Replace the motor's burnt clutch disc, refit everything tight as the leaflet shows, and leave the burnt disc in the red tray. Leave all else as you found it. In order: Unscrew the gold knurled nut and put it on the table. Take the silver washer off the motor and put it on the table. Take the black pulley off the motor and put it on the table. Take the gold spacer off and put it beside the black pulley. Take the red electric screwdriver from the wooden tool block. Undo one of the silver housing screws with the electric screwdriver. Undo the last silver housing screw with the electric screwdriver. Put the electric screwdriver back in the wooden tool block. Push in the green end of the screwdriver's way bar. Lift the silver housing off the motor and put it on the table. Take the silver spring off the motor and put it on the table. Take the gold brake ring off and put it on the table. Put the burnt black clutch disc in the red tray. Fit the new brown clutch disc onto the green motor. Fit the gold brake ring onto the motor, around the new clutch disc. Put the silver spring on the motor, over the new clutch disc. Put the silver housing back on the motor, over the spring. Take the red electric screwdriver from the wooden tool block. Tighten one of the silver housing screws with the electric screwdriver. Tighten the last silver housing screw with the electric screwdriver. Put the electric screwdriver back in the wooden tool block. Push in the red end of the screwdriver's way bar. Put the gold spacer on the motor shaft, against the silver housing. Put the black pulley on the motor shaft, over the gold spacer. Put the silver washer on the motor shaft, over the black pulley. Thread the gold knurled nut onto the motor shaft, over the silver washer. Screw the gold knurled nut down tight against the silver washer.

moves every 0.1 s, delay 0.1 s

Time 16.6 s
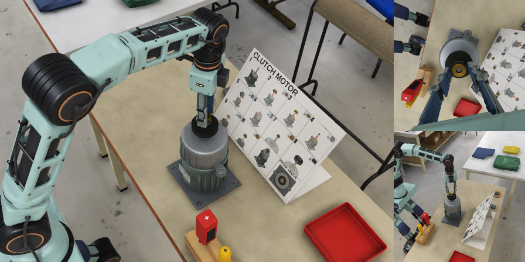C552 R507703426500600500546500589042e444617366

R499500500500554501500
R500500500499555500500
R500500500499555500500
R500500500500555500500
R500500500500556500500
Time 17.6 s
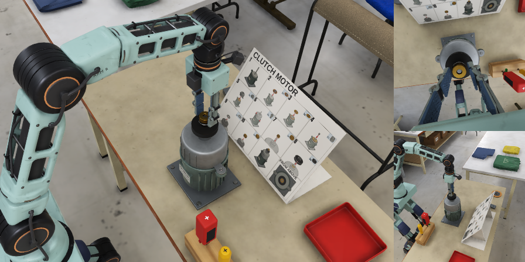C552 R507703426500600500555500416042e439616372

R500500500500555500500
R499500500500555500500
R500500500499555500500
R500500500499555500500e494501509
R500500500500555500500
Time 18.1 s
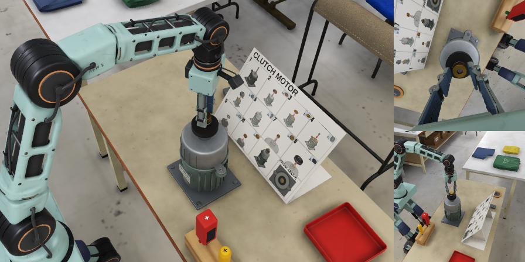C552 R507703426500600500454500411042e437616376

R500501500500555500500
R501501500500555500500
R500500500500555500500
R500500500499555500500
R500500500499551501500
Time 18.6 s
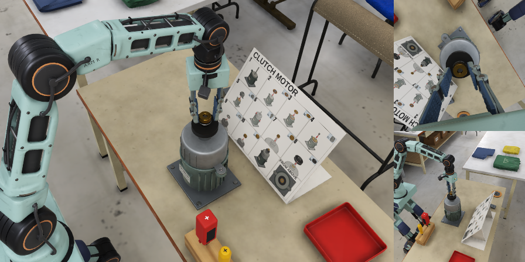C552 R507703426500600500400500495042e434617379

R500500500500531500500
R500500500500511500500
hold
R500500500500500500500
hold
